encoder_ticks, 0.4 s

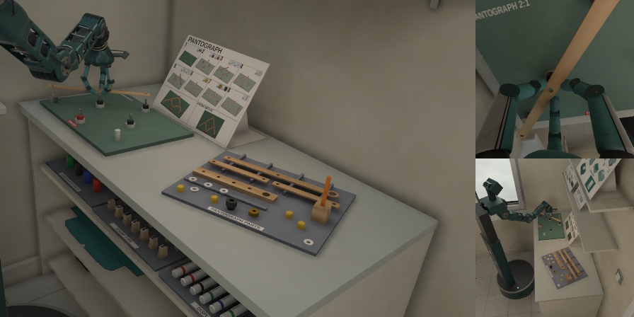R joints -3 45 67 7 -72 170, 669 48 859, 0 0 -100, -97 -24 0, 27, tips 0 -24 153, 17 10 152, -19 11 152. Torso joints 611. Base. Camera -748 -718 1393, 89 16 -43, 23 -97 12
2010,2556,2806,2130,1230,3979,27,0,-24,153,17,10,152,-19,11,152,611,0,0,2048

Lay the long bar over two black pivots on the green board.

2010,2551,2789,2132,1252,3976,12,0,-17,151,14,6,151,-18,7,151,611,0,0,2048
